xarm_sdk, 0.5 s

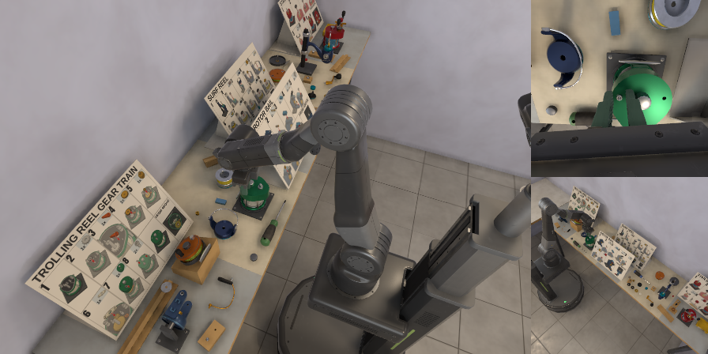R 474 -95 917, 0 0 -100, 13 -99 0, 17. Base. Camera 151 523 1822, 24 -59 -77, -92 -38 0
arm.set_servo_cartesian([474.5, -94.5, 917.1, -179.8, -0.1, 7.4])
arm.set_gripper_position(134)
base.move(0.0, 0.0, 0.0)

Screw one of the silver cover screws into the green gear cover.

arm.set_servo_cartesian([474.2, -94.2, 916.3, -179.8, -0.1, 11.2])
arm.set_gripper_position(108)
base.move(0.1, 0.1, 0.0)
